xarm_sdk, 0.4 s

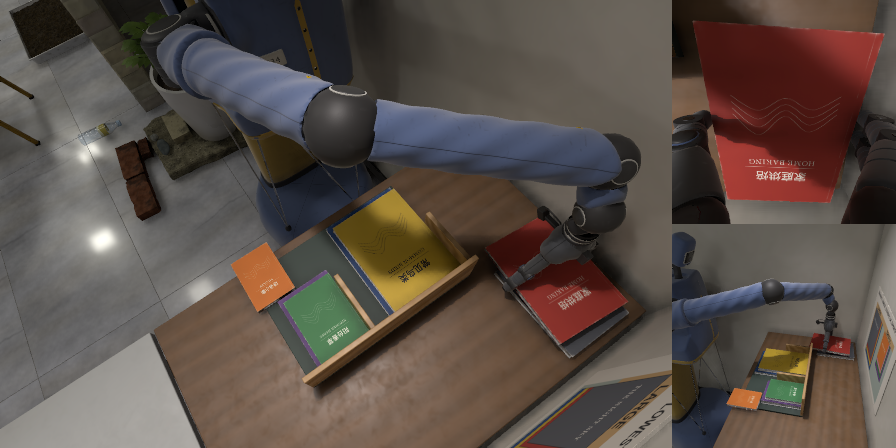R 903 200 52, 1 0 -100, 9 100 0, 152, tips 0 -102 170, 15 102 170, -15 102 170. Base. Camera 962 -297 992, -41 16 -90, 55 83 -10
arm.set_servo_cartesian([902.7, 200.3, 51.8, 179.9, 0.4, 174.7])
arm.set_gripper_position(850)
arm.move_thumb(0.0, -102.0, 169.7)
arm.move_index(15.2, 101.5, 170.4)
arm.move_middle(-15.2, 101.7, 170.4)
base.move(0.0, 0.0, 0.0)

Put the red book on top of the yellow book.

arm.set_servo_cartesian([902.8, 200.2, 57.8, 179.8, 0.4, 174.7])
arm.move_thumb(0.0, -101.6, 169.6)
arm.move_index(15.2, 101.9, 170.0)
arm.move_middle(-15.2, 102.0, 170.0)
base.move(0.1, 0.0, 0.0)
